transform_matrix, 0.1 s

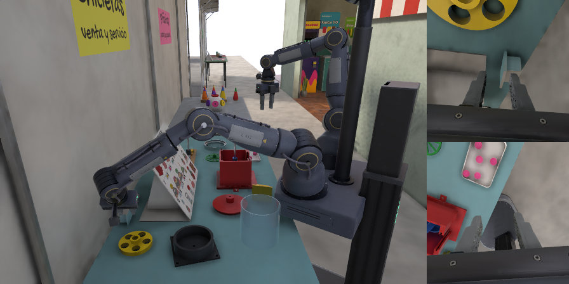R 420 -260 299, 0 0 -100, -43 -90 0, 45. L 529 553 78, 37 -46 -81, 78 63 0, 32. Base. Camera -238 1058 641, 57 -75 -34, -80 -60 -2
right matrix: 0.904 -0.428 0.003 0.420 -0.428 -0.904 -0.004 -0.260 0.004 0.002 -1.000 0.299; gripper: 0.045
left matrix: -0.506 0.778 0.372 0.529 0.630 0.628 -0.457 0.553 -0.589 0.003 -0.808 0.078; gripper: 0.032
base: 0.000 0.000 0.000

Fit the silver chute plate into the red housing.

right matrix: 0.904 -0.428 0.003 0.420 -0.428 -0.904 -0.003 -0.260 0.004 0.002 -1.000 0.299
left matrix: -0.506 0.778 0.372 0.537 0.630 0.628 -0.457 0.553 -0.589 0.003 -0.808 0.071
